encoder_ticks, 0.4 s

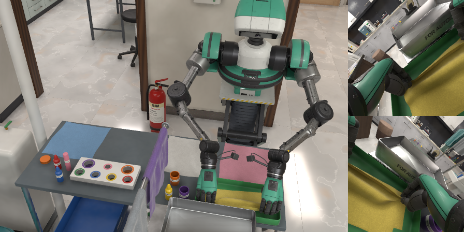R joints 71 24 -73 63 40 -48 44, 701 -110 28, 12 5 -99, 99 8 12, 0, tips 15 35 123, 21 45 124, 5 42 123, -13 47 122, -28 49 109. L joints 67 21 -66 63 34 -51 42, 698 92 27, 12 -4 -99, -99 9 -13, 0, tips 17 -34 123, 21 -47 124, 5 -43 123, -13 -47 122, -28 -49 109. Torso joints 258. Base. Camera 1622 -86 1115, -79 -15 -59, -19 98 1
2861,2323,1215,2767,2499,1497,2553,0,15,35,123,21,45,124,5,42,123,-13,47,122,-28,49,109,2814,2284,1297,2763,2432,1464,2526,0,17,-34,123,21,-47,124,5,-43,123,-13,-47,122,-28,-49,109,258,0,0,2048

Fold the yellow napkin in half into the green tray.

2823,2352,1212,2816,2345,1571,2669,0,21,74,101,18,24,112,5,35,118,-13,48,121,-27,50,109,2769,2312,1299,2819,2293,1535,2627,0,21,-74,101,17,-23,112,5,-35,118,-13,-48,122,-28,-49,109,259,0,0,2048
